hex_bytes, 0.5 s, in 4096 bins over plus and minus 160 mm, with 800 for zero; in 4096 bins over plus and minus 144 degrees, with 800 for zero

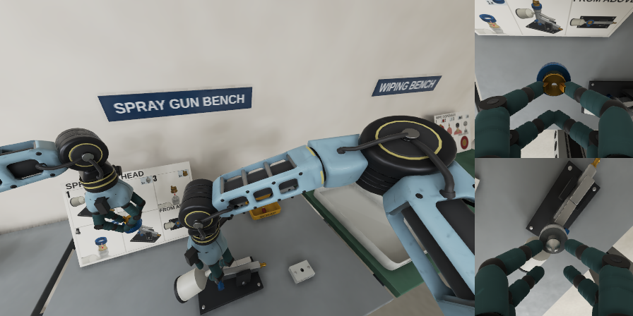R -65 447 201, 0 100 1, 81 1 -58, 23, tips 18 -20 131, 19 20 131, -19 20 131, -19 -20 131. L -289 373 266, 0 100 0, 95 0 32, 18, tips 19 17 130, 19 -17 130, -19 -4 125, -19 5 125. Base. Camera 634, 0 54 84, 100 0 0

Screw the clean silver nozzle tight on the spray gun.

87C8D7801802803489C98800800800800800800800800800800800800800800800800800800F8D800800800800800800800800800800800800800800800
